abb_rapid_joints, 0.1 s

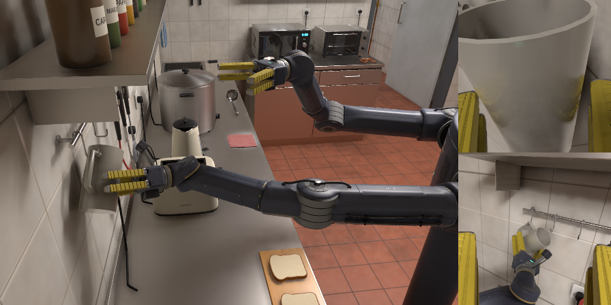R joints 87 -8 -41 75 -151 56 3, 713 263 647, 58 81 3, 81 -58 0, 110. L joints 93 26 -95 33 12 -71 -103, 936 582 457, 59 79 18, 69 -37 -62, 106. Camera 409 1119 945, 30 -82 -50, -94 -34 0
T_ROB_R: MoveAbsJ [87.4,-8.0,-40.7,75.3,-151.1,55.7,3.2], vmax, fine, tool0;
T_ROB_R: g_MoveTo 110.2;
T_ROB_L: MoveAbsJ [92.9,26.2,-95.2,33.3,12.4,-71.4,-103.3], vmax, fine, tool0;
T_ROB_L: g_MoveTo 106.1;

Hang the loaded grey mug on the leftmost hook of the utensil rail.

T_ROB_L: MoveAbsJ [92.5,27.8,-94.4,38.0,12.8,-75.2,-102.8], vmax, fine, tool0;
T_ROB_L: g_MoveTo 106.0;
